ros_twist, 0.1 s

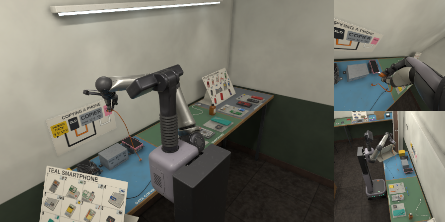R 457 -2 455, 17 6 -98, 57 -82 5, 2, tips 12 32 105, 20 45 106, 6 48 105, -8 36 47. Base. Camera -450 508 917, 63 -64 -44, -72 -69 -5

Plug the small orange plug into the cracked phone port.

twist: {linear: {x: -0.017, y: 0.019, z: -0.129}, angular: {x: 0.03, y: 0.07, z: -0.08}}
gripper: {position: 0.000}
thumb: {thumb_x: 0.000, thumb_y: 0.000, thumb_z: 0.000}
index: {index_x: 0.000, index_y: 0.000, index_z: 0.000}
middle: {middle_x: 0.000, middle_y: 0.000, middle_z: 0.000}
ring: {ring_x: 0.000, ring_y: 0.000, ring_z: 0.000}
cmd_vel: {linear: {x: 0.000, y: 0.000}, angular: {z: 0.00}}
